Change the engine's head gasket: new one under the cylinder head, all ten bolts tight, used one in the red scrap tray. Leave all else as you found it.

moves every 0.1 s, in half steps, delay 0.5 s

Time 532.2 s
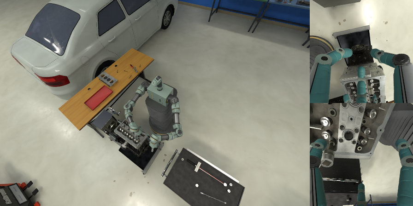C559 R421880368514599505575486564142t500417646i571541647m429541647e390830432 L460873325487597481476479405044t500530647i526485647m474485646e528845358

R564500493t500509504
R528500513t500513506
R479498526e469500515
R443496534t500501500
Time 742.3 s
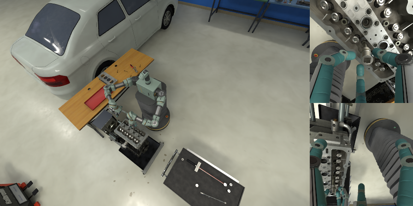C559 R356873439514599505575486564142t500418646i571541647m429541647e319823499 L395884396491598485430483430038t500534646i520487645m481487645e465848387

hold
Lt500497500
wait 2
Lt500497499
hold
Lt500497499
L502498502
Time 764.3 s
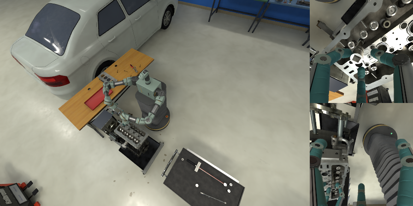C559 R339873450514599505575486564142t500418646i571541647m429541647e313824515 L374889402489599495569503428045t500530647i527484646m474485646e449840393

R595522448 L572490462493542495500
R601522443 L571492464493542495500
R601522443 L571488464491542495500
R603522445 L571490466491542495500
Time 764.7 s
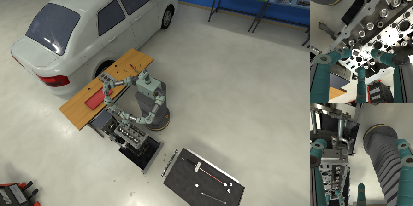C559 R340873450514599505575486564142t500418646i571541647m429541647e314825514 L379881401489599494562502421045t500530647i526485646m474485646e455836390

R603524447 L571488466491542495500
R601522447e549524412 L571490466491542495500e561516488
R601522445 L571490464491542495500e559516490
R597522446 L569490465491540495500e559518492
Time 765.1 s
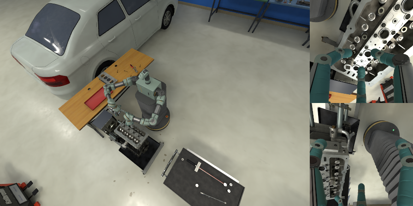C559 R352876443514599506575486564142t500418646i571541647m429541647e317826504 L389880395490599492543497410045t500530647i526485646m474485646e463836387

R580520455 L569488465493540493500e558514494
R555518466 L569486467491542493500e558514496
R521510472 L569490469491542493500e560520500
R501500474 L565490471491540495500
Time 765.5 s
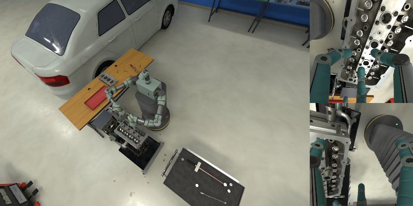C559 R370881433514599506575486564142t500418646i571541647m429541647e324827488 L401878388490599489519491402045t500530647i526485646m474485646e474837384

R511494473 L544492479496526496500
R537500474 L523496490498514498500
R557502472
R557498472
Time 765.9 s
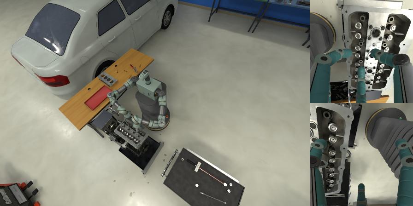C559 R384885424513599506575486564142t500418646i571541647m429541647e333831476 L413877382491599487494487401045t500530647i526485646m474485646e485840383

R564498479t500504502
R560500494t500510504
R523500512t500511505
R476496523t500504502
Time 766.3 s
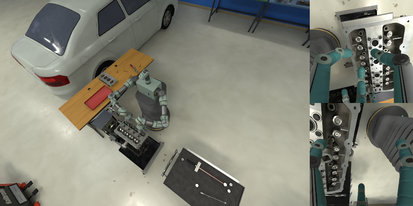C559 R387885419514599506575486564142t500418646i571541647m429541647e337831472 L422876377490598485476483404045t500530647i526485646m474485646e494842383

R445496532t500499500
R437496535
R433496529t500494498
R433496515t500488496
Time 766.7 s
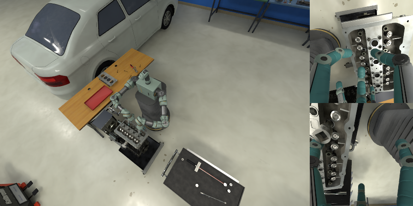C559 R397886414514599506575486564142t500416646i571541647m429541647e344831465 L422876377490598485475484405045t500530647i526485646m474485646e494842383

R465498494t500482493
R516498478t500487495
R553498472t500499499
R563496471t500503501
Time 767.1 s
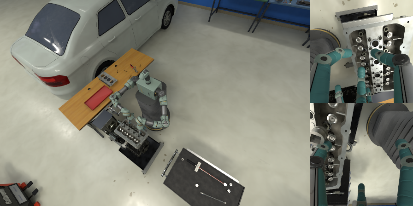C559 R392885419514599506574486566140t500431651i571541647m429541647e337831471 L423876377490598485475483404045t500530647i526485646m474485646e494842383

R564498481t500506502
R560500496t500510505 L503496506
R521500512t500510505
R474496523t500503502
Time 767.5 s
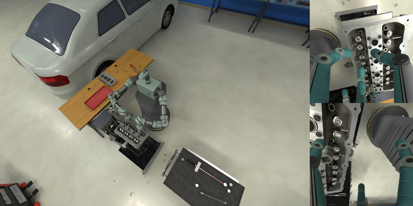C559 R386886419514599505575486564142t500415645i571541647m429541647e336831472 L421876377491598485475483405045t500530647i526485646m474485646e493842383

R445496530t500499500
R439496535t500498499
R435498529t500494497
R431496515t500487495
